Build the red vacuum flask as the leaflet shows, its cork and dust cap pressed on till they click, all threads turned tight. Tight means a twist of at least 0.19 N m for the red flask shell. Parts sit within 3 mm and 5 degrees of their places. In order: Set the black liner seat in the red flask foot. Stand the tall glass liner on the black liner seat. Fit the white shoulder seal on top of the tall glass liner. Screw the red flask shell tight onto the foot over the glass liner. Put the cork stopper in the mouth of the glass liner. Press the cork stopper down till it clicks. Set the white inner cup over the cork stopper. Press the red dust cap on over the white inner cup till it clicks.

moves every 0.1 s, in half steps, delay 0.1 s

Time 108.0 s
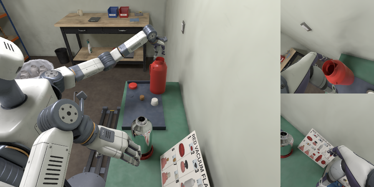C540 R479621313500600500600500505096t515488623i521606624m504606625r487607622l472604602e449600233 L530645517499600499440499420096t515511623i524397625m506395625r490460566l479461560e443631473

L512512540503484500500
L506504515
hold
hold
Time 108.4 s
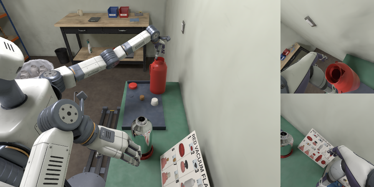C540 R479621313500600500600500506096t515488623i521606624m504606625r487607622l472604602e449600233 L532647525499600500448499414096t515511623i524397625m506395625r490460566l479461560e449624468

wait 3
L501500498
hold
hold
L500520500t500492501i500504500m500505500
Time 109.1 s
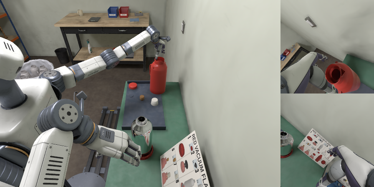C540 R479621313500600500600500506096t515488623i521606624m504606625r487607622l472604602e449600233 L532647525499600500448500414096t515511623i524397625m506395625r490460566l479461560e449624468

L500538500498500499500i500504500
L499548502t500493501i500502500m500505500
L499542502t500495500m500505500
L500536500t500496500m500505500
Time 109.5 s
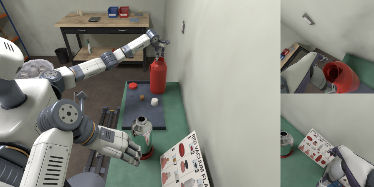C540 R479621313500600500600500506096t515488623i521606624m504606625r487607622l472604602e449600232 L532654525500600500448500414085t515503625i523404627m506400625r490460566l479461560e448628469

L501528498t500496500i500493498m500505500
L501516498t500495500i500492498m500505500
Lt500501500m500505500
Lt500501500m500505500
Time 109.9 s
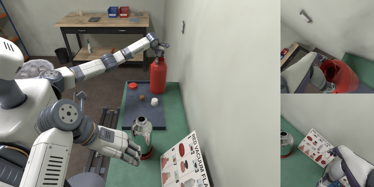C540 R479621313500600500600500505096t515488623i521606624m504606625r487607622l472604602e449600233 L532659524500600500448500414080t515498624i523399626m506407625r490460566l479461560e447632469

Lm500505500
Lm500505500
Lt500493501i500502501m500502500r500500499l500500499
Lt501479500i500509502m500508499r500500497l500500498
Lt502466498i499515504m500514498l501500497
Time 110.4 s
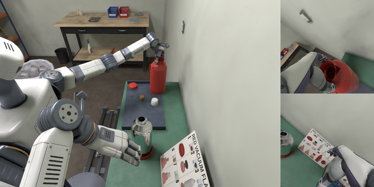C540 R479621313500600500600500506096t515488623i521606624m504606625r487607622l472604602e449600233 L532659525500600500448500414081t515500624i523398625m506411625r490460566l479461560e447632469

Lt502465496i499515503m500518497r500500497
Lt501467495i500512501m500523496r500500497l501499497
Lr500500497
Li499510501r500500497l500500498
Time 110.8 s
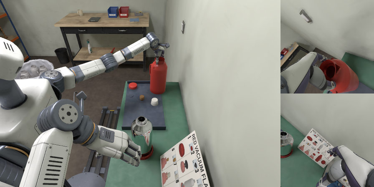C540 R479621313500600500600500506096t515488623i521606624m504606625r487607622l472604602e449600233 L532659525500600499448500414071t516494625i523406628m506410625r490460562l479461556e447632469

Lr500500497l500500498
L500484500
L500456500t500467495r500499498l500499498
L499434489500504500500
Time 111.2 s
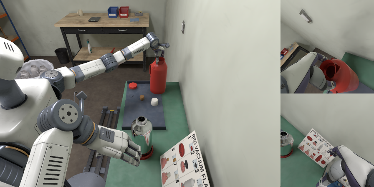C540 R479621313500600500600500506096t515488623i521606624m504606625r487607622l472604602e449600233 L532658525500600499448499414071t516494625i523408628m506410625r490460559l479460554e447631469

L492432463500512500500e486490514
L486438435500520500500r499499499l500499499e467512525
L481442415500526500500e462520528
L478440406500528500500
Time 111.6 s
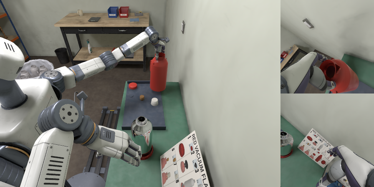C540 R479621313500600500600500505096t515488623i521606624m504606625r487607622l472604602e449600233 L531646519500600500443500418071t516494625i523408628m506410625r490459558l479459552e445629471

L477438400500530500500t500467495r500499499
L477434397500532500500
L476434399499532502500
L475432400499532502500
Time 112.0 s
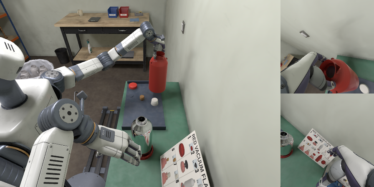C540 R479621313500600500600500506096t515488623i521606624m504606625r487607622l472604602e449600233 L527635500500600501428501431071t515494625i523408628m506410625r490458557l478458552e440632475

L476432402499530502500
L478432403499530502500
L478430403498530499500
L476428402498532499500e515466491
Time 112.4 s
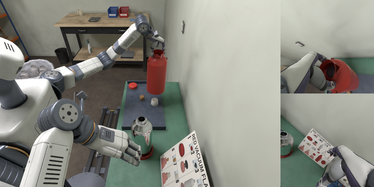C540 R479621313500600500600500506096t515488623i521606624m504606625r487607622l472604602e449600233 L523622481500600501415500447071t515494625i523408628m506410625r490458556l478458552e442630474

L475428403499532502500e506448499
Re500500500 L474430405499530502500e498436503
L474432405499530502500e497430500
L475432403498532499500e497432498
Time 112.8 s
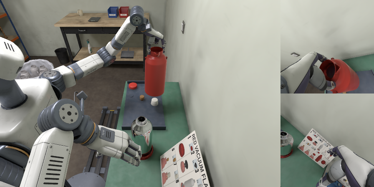C540 R479621313500600500600500506096t515488623i521606624m504606625r487607622l472604602e449600233 L518608462500600501406500466071t515494625i523408628m506410625r490458556l478458552e443621473

L475434400498532499500e498430493
L473436399498530499500t499467495r500499499l500500499e493432492
L472440398499530502500e496426486
L472444398499530502500e497430482
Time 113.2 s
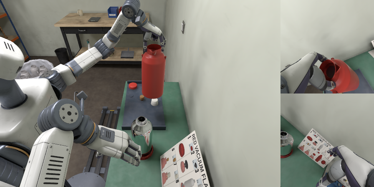C540 R479621313500600500600500505096t515488623i521606624m504606625r487607622l472604602e449600233 L513596442500600501401500487071t515494625i523408628m506409625r490458556l478458551e443608472

L473448393499532502500e495428478
L472454393498530499500e500440474
L472460391498530499500e513454467
L471470389498530499500e526468462
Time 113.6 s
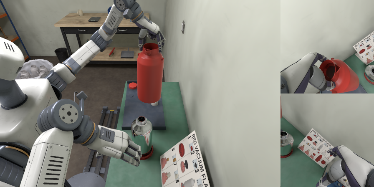C540 R479621313500600500600500505096t515488623i521606624m504606625r487607622l472604602e449600233 L508586422500600501400500508071t514494625i523408628m506409625r490457556l478458551e442594468

L470478387499532502500e529476457
L469486385499532502500
L470494387499530502500
L471502395498528499500
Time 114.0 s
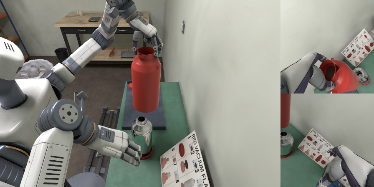C540 R479621313500600500600500505096t515488623i521606624m504606625r487607622l472604602e449600233 L502582400499600500404499528071t514494625i523408628m506409625r490457556l478458551e448588460

L478510416498522499500
L485510445500516500500
L494504475
L498500493
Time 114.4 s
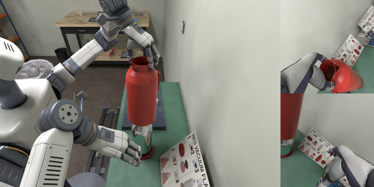C540 R479621313500600500600500505096t515488623i521606624m504606625r487607622l472604602e449600233 L497583383500600500410500543071t514494625i523408628m506409625r490457556l478458551e453588453

Lt502467495i499508501
hold
hold
hold
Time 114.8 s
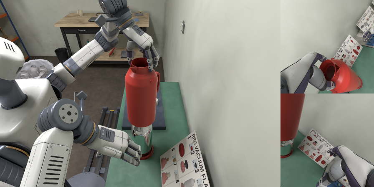C540 R479621313500600500600500506096t515488623i521606624m504606625r487607622l472604602e449600233 L497583382500600500410499544071t515494625i523408628m506409625r490457556l478458551e453588452

L500524500
L499546502501496498500
L499560502501480498500e494520523
L499558502500462500500
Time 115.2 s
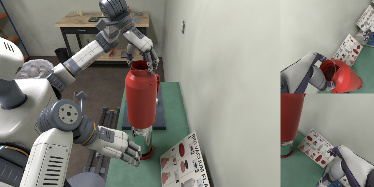C540 R479621313500600500600500505096t515488623i521606624m504606625r487607622l472604602e449600233 L497588382500600501410499543071t515494625i523408628m506409625r490457556l478458551e453590454

L498560499500444500500
L498562496500434500500e490478497
L501562496501428498500e485458490
L501562498500426500500e479440481
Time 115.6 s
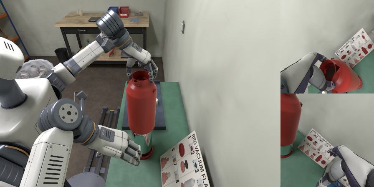C540 R479621313500600500600500505096t515488623i521606624m504606625r487607622l472604602e449600232 L497600382500600500401500511071t515494625i523408628m506409625r490457556l478458551e452590455

L501560498500426500500e481434469
L498562499500426500500e483430458
L498562499500428500500e484430446
L501562498500428500500e487432436
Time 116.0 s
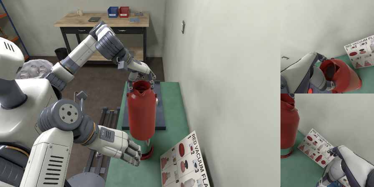C540 R479621313500600500600500506096t515488623i521606624m504606625r487607622l472604602e449600233 L497612382499600500407500463071t515494625i523408628m506409625r490457556l478458551e449578450

L503562500500426500500e496444428
L501562498500426500500e503454423
L501562498500426500500e516478426
L501562498500426500500e520488427
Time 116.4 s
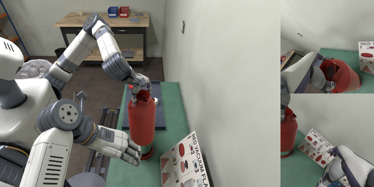C540 R479621313500600500600500505096t515488623i521606624m504606625r487607622l472604602e449600233 L497625381499600500436499423071t515494625i523408628m506409625r490457556l478458551e447567437

L501562498500428500500e522498431
L500562500501428498500e527508437
L500562500500428500500e534524451
L500560500500432500500
